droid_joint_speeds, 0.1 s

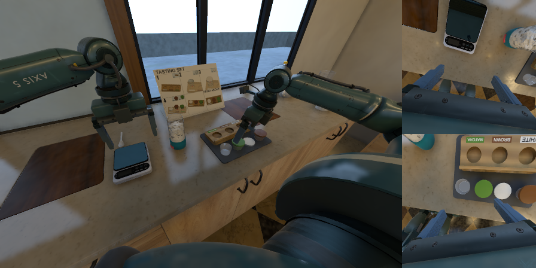R joints 22 89 -10 119 97 -87 12, 376 -381 136, 19 14 -97, 32 -94 -7, 110. L joints 103 9 -86 78 -78 99 -109, 467 -16 195, 0 0 -100, 0 -100 0, 110. Torso joints 356. Base. Camera 105 -42 447, 69 -38 -62, -48 -88 0

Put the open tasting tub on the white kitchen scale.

[1.56, -0.31, -1.45, 0.05, -0.18, 0.06, -0.35, 0.00, 0.00, -0.01, 0.03, -0.03, 0.00, 0.04, -0.01, 0.00, -0.014, 0.000, 0.000, 0.00]
